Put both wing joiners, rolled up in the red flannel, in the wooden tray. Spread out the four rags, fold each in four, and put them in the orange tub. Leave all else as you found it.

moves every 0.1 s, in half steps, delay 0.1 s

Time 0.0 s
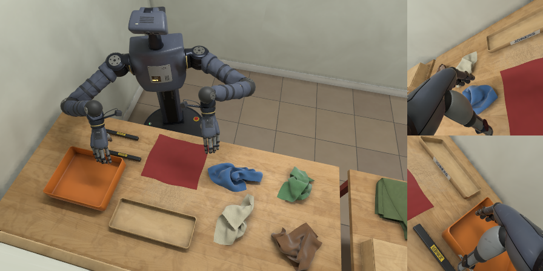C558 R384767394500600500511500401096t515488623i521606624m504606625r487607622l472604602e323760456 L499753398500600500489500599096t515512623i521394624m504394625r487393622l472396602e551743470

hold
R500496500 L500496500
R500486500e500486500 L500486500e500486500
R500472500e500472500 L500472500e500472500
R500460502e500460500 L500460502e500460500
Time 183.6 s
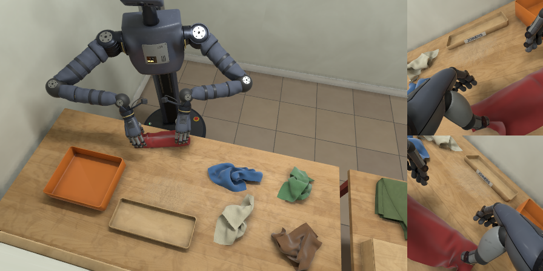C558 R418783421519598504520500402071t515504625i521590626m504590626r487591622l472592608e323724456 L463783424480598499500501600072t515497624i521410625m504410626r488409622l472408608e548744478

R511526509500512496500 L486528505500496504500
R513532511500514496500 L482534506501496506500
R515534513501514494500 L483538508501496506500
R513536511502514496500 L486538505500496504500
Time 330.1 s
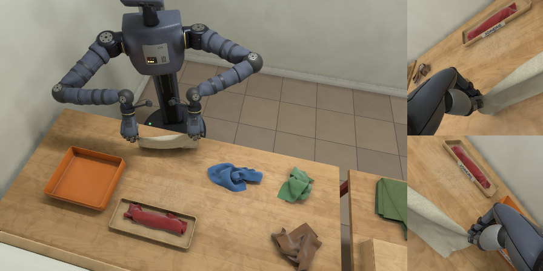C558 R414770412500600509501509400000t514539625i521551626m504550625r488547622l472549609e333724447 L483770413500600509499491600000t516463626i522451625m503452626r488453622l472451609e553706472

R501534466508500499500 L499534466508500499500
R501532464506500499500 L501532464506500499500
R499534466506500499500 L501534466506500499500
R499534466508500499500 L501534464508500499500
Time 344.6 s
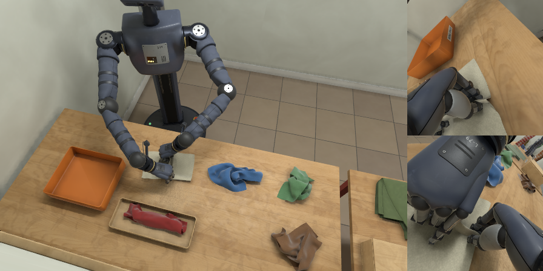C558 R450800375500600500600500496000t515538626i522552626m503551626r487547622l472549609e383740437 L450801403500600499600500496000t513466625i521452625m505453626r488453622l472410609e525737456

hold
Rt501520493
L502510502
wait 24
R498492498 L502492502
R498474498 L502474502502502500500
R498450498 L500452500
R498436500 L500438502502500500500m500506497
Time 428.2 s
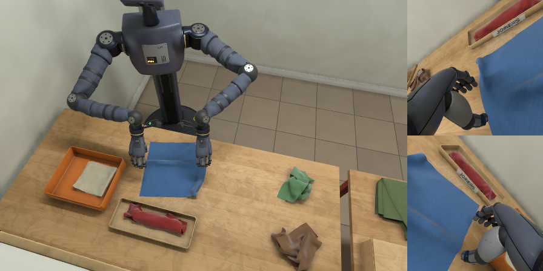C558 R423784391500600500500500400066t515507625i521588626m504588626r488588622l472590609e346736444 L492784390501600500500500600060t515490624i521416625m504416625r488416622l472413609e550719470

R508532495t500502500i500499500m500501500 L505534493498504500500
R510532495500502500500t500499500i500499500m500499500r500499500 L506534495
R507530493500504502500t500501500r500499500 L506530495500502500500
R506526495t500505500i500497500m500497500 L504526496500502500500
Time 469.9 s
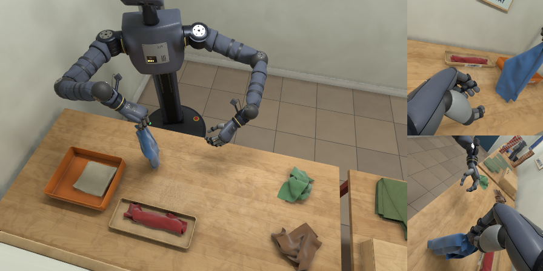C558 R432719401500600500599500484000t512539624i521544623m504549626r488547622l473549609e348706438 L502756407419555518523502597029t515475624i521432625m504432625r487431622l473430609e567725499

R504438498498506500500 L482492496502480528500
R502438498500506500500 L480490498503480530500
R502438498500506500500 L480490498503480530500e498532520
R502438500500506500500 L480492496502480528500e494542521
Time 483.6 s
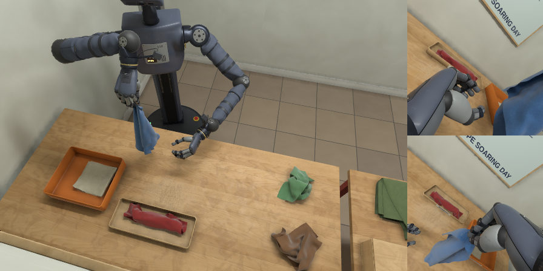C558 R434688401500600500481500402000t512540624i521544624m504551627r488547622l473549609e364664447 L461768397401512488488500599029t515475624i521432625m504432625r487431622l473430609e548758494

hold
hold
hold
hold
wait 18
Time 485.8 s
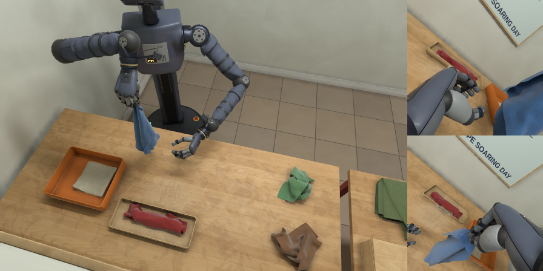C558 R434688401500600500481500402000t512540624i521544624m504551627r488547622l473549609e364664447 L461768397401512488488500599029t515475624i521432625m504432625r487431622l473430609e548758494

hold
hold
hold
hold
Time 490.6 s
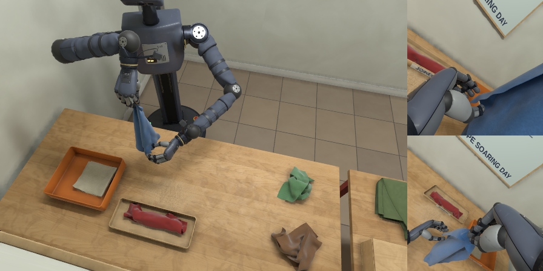C558 R434688401500600500481500402000t511540624i521544624m504551627r488547622l473549609e364664447 L434758387401512501501500600025t515473625i521433625m504433625r487433622l473431609e534751471

hold
hold
hold
hold
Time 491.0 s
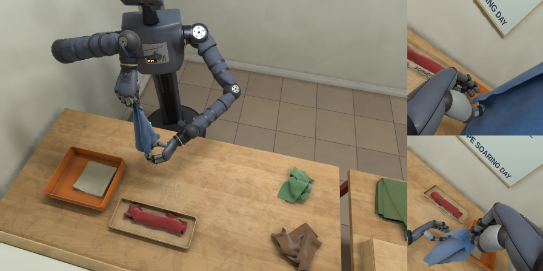C558 R434688401500600500481500402000t511540624i521544624m504551627r488547622l473549609e364664447 L433758386401512501501500600025t515473625i521433625m504433625r487433622l473431609e533750470

hold
L500498502t500495500i500504500m500504500r500505500l500504500
Lt500494500m500505500l500505500
L500496500t500494500i500505500m500505500r500506500l500505500
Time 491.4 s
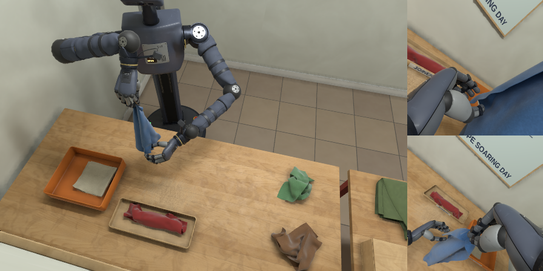C558 R434688401500600500481500402000t511540624i521544624m504551627r488547622l473549609e364664447 L433758386401512501501500600023t515472625i521434625m504434625r487434622l473432609e533750470

L500496500500498500500t500495500i500505500m500505500r500506500l500506500
Lt500495500i500505500m500505500r500506500l500506500
Lt500495500i500505500m500505500r500506500l500506500
Lt500495500i500505500m500505500r500506500l500506500
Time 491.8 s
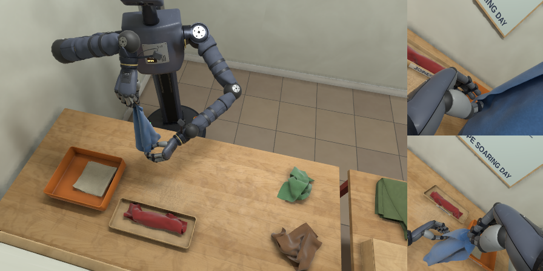C558 R434688401500600500481500402000t511540624i521544624m504551627r488547622l473549609e364664447 L432757387401512500500500600009t515465625i521441625m504441625r487442622l472440610e534749470

Lt500494500i500505500m500505500r500506500l500506500
Lt500494500i500505500m500505500r500506500l500506500
Lt500494500i500506500m500505500r500505499l500506500
Lt500494499i500507499m500506500
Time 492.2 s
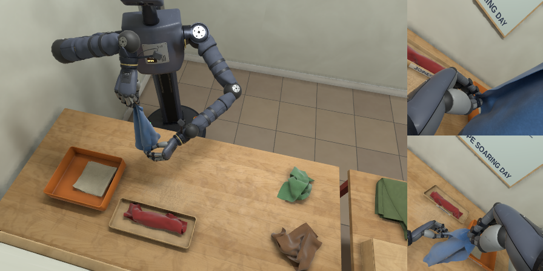C558 R434688401500600500481500402000t511541624i521544624m504551627r488547622l473549609e364664447 L433757386401512500500500600000t515459625i521445626m504447626r487450622l472447610e534749470

Li500506499m500501500
Lt501488496i499508497m500504498
Lt501481494i499511496m501506497
Lt502479493i498512495m501507497
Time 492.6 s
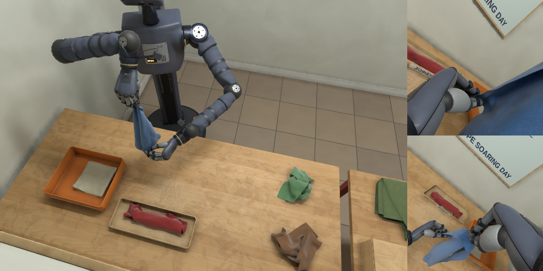C558 R434688401500600500481500402000t511540624i521544624m504551627r488547622l473549609e364664447 L433757386401512500500500600000t515459626i522447626m504449626r487453621l472451610e534749470

hold
hold
hold
R500502500500498500500 L512494503
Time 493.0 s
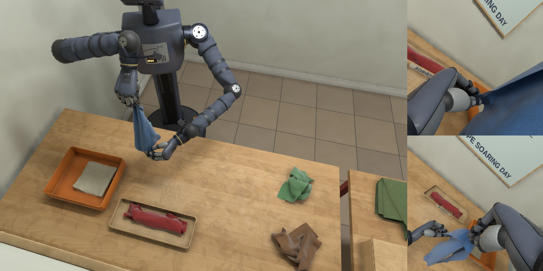C558 R434688401500600500481500402000t511541624i521544624m504551627r488547622l473549609e364664447 L433757386401512500500500600000t514457625i521447626m504449626r487453621l472452610e534749470

R498506500500496500500 L525490506500502498500
R498508500500494500500 L537486509500502496500
R498510500500492500500 L541484512499502494500
R498512500500492500500 L547482512499502494500
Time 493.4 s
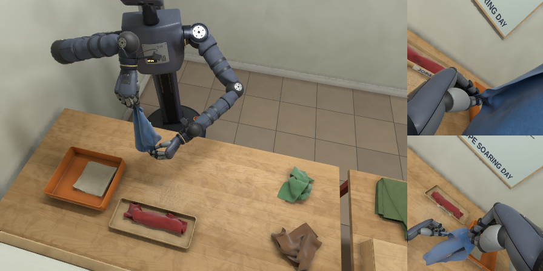C558 R433690401500600500484500401000t511541624i521544624m504551627r488547622l473549609e363665446 L437756388401513501501500600000t514457625i521447626m504449626r487453621l472452610e538747471

R498514500500492498500 L549480512499504494500
R496516500500490498500 L549480512499504492500
R496516500500490498500 L549480514499502492500
R494516501500492498500 L547476514501502492500e538458517
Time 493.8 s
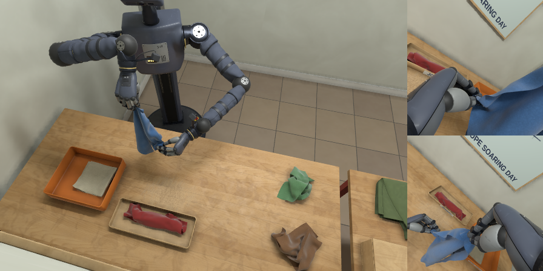C558 R433693401500600500491500400000t511541624i521544624m504551627r488547622l473549609e360668446 L448752390402518502502500600000t514457625i521447626m504449626r487453621l472452610e546742475

R494516501500492498500 L545472514501502490500
R496516498500490498500 L543468514499500488500
R494516499502492496500 L541466514499498486500
R494518499502492496500 L537462515499498484500
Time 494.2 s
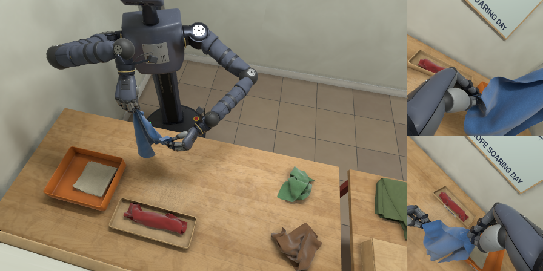C558 R432696401502600500497500400000t511541624i521544624m504552627r488547622l473549609e356671445 L458746393403526503503500600000t514457625i521447626m504449626r487453621l472452610e554732479

R494518499500492496500 L535458515500500482500
R494518497500492496500 L535458515500498482500
R492518497500492496500 L535458515500498482500
R492520499500492496500e476512504 L535460515500498482500
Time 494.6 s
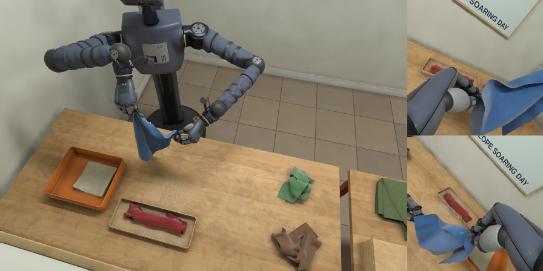C558 R431700400505600500503500400000t511541624i521544624m504552627r488547622l473549609e352674445 L466738396407537501501500600000t514457625i521447626m504449626r487453621l472452610e560717483

R494520499499492494500 L533460515501498484500
R494518499501494494500 L531462513499498484500e512458523
R494516499502494496500 L525468512499500486500e510466519
R496512496500496498500 L521476508499500490500
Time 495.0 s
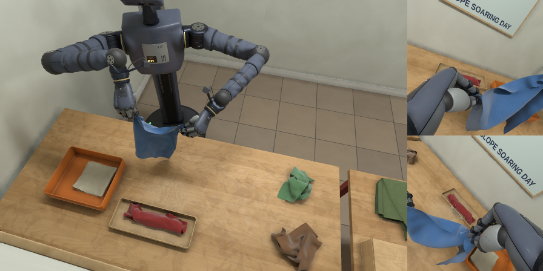C558 R430704400509600501509500400000t511541624i521544624m504552627r488547622l473549609e347678445 L474730399413549499499500600000t514457625i521447626m504449626r487453621l472452610e564707488

R498508498500496498500 L515482507499500492500
L508490505
R498500500
L500500500
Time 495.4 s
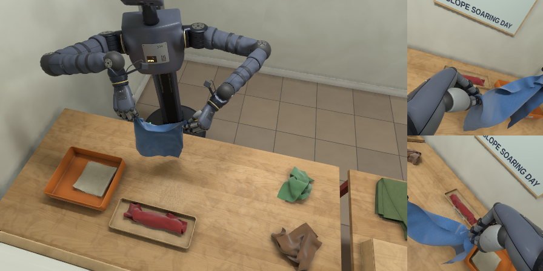C558 R429706399510599501512500401000t511541624i521544624m504552627r488547622l473549609e346679445 L477727401416554499499500600000t514457625i521447626m504449626r487453621l472452610e565703491

hold
hold
R492500499500500496500t505507497i500501500m500498497r499505501l498505501 L498494500502500498500
R482502498501500490500t504489501i501521505m500513500r498521502l496518503 L498488502501502494500
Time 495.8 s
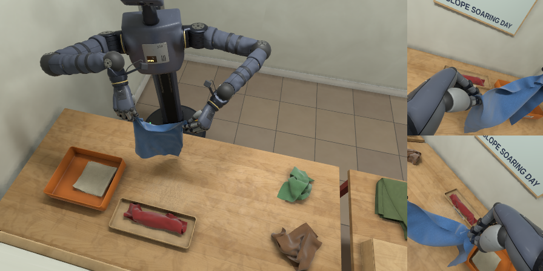C558 R429706399510599501512500401000t511541624i521544624m504552627r488547622l473549609e345679445 L477727401416554499499500600000t514457625i521447626m504449626r487453621l472452610e565704491

R469504495503500484500t504472501i502532503m500525500r499532502l498531501 L496480502499502492500
R461504491502500478500t503470501i502534502m500527499r501527499l502530499 L494474503499502490500
R459506492502500476500i499521499r502514498 L492470503499504488500
R459508492502500474500i499512498m500510499r501509498l502509498 L492470503499504488500
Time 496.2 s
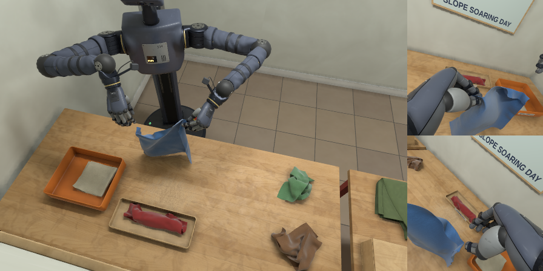C558 R424707398521598502512500401040t515518625i522572628m504574627r487576624l470578611e337684448 L477723401419558500500500600000t514457625i521447626m504449626r487453621l472452610e564701490

R465510493504500474500 L494470503501504488500
R469512495504500474500 L494468503501504486500
R476516496504500474500 L494468503499504486500
R478516498502500474500 L494470505499504488500
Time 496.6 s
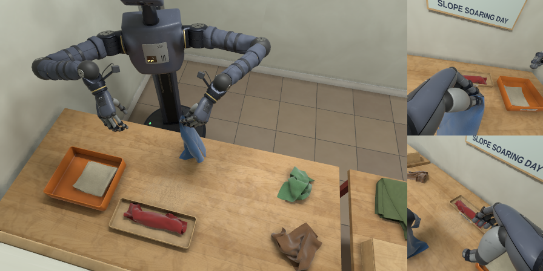C558 R417709397540592505512500401059t514510624i521584626m504584626r488585622l472587609e326693453 L476717402425566502503500600000t514457625i521447626m504450626r487453621l472452610e563696488

R480518500502500474500l501500500 L494470503499504488500
R480518500504500474500 L492470503501504488500e487470491
R480518498504500474500e467526533 L492470503501504486500
R480518498504500474500 L492472503499504486500
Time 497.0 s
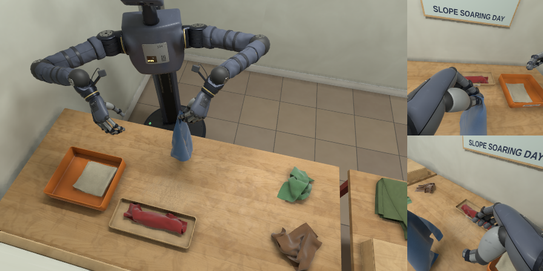C558 R413712396557582506512500401059t514510624i521584626m504584626r488585622l473587609e318701459 L475711402431572504506500600000t514457625i521447626m504450626r487453621l472452610e560691486

R482518498504500474500 L490474503499504486500
R482520498504500474500 L488476501499504488500
R482518498504500474500 L486476501499504488500
R482520498502500474500 L488478499499504488500
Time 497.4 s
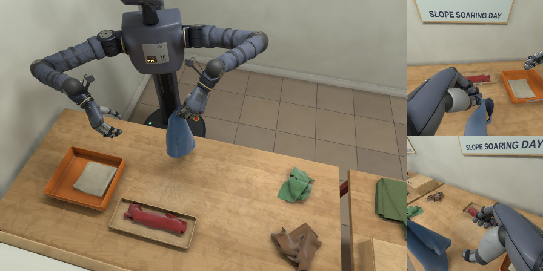C558 R409716396572569508512500401059t514510624i521584626m504584626r488585622l473587609e312706466 L473705403439579506509500600000t514457625i521447626m504450626r487453621l472452610e557686484

R488520499502500474500 L486478501499504486500
R492520501504500474500 L486478501497504486500
R500518500504500474500 L486478499497504488500
R506518499504500474500 L486480499499504488500
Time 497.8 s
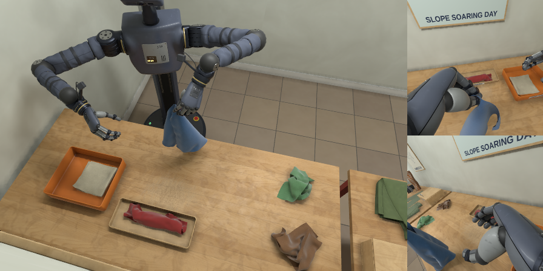C558 R407719395584554510512500401059t514510624i521584626m504584626r488585622l473587609e309711471 L470701403447585506512500599000t514457625i521447626m504450626r487453621l472452610e553681481

R512518501504500474500 L486480501499504488500
R512520501504500474500 L484480501497504488500
R512520503502500474500 L484480501497504486500
R514520503502500474500 L486480499499504486500
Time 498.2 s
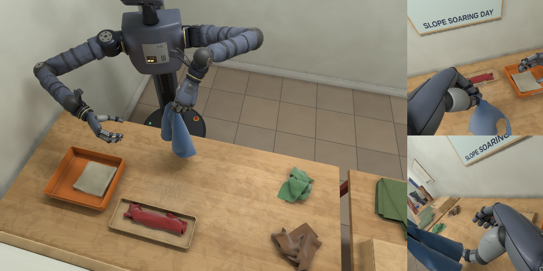C558 R409723395593536511512500401059t514510624i521584626m504584626r488585622l473587609e308717473 L467697403455589507515500599000t514456625i521447626m504450626r487453621l472452610e549677478

R514518503504500476500 L486482499499504488500
R512516501504500478500 L488484499499502490500
R510512501502500482500 L492486501499502492500
R508510501501500486500 L494490501499502494500
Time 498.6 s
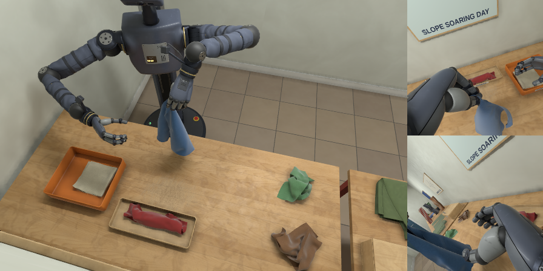C558 R412726396598518512512500401059t514510624i521584626m504584626r488585622l473587609e309725474 L465693403463593507517499598000t514456625i521447626m504450626r487453621l472452610e544672476

L496494500
hold
L500498502
hold
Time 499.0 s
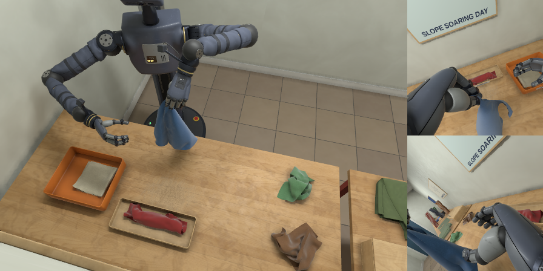C558 R413727396599512512512500401059t514510624i521584626m504584626r488585622l473587609e310729474 L464692403466594507518499598000t514456625i521447626m504450626r487453621l472452610e542671475

hold
L500500500
Ri500501500
Rt500497500i499504500m500496498r500499499
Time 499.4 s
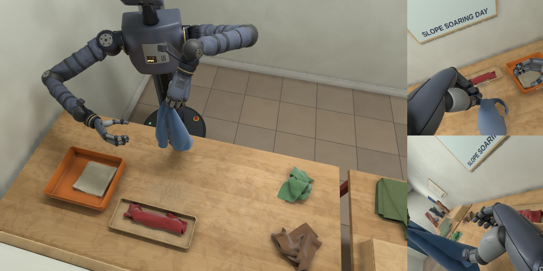C558 R413727396599512512512500401059t514510624i521584626m504584626r488585622l473587609e310729474 L464691403466594507518499598000t514456625i521447626m504450626r487453621l472452610e543671475

Rt500491501i497511501m501481489r500484495l500495501
Rt501484500i496517499m502463468r501462477l503471495
Rt501482499i496516498m502467460r502460458l507452473
Ri497510497m502482464r503474456l506462454
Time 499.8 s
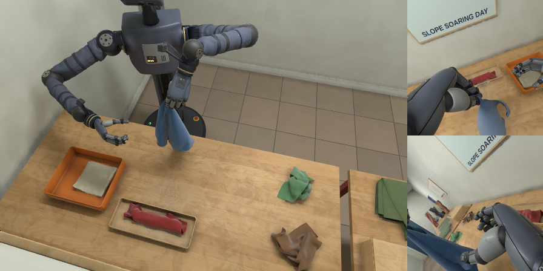C558 R413727396599512512512500401063t515500625i518596626m504561612r487565614l473576610e310729474 L464691403466594507518499598000t514456625i521447626m504450626r487453621l472452610e543671475

Rr502492472l503484460
Rm500499492l500500478
Rt500499500m500500497l500501495
Rt500506501i500494502r500501496l500501497
